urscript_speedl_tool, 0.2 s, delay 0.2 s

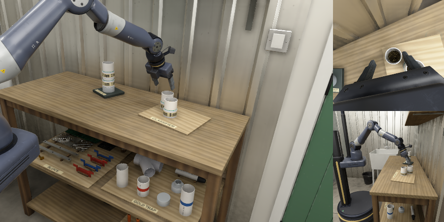R 15 367 1087, 27 87 41, 83 0 -55, 78. Base. Camera 490, 3 42 91, 100 -7 0

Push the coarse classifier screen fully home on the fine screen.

speedl(in_tool([0.000, 0.003, 0.002, 0.00, 0.00, 0.00]), a=5)
rq_move(74)
set_base([0.000, 0.000, 0.00])
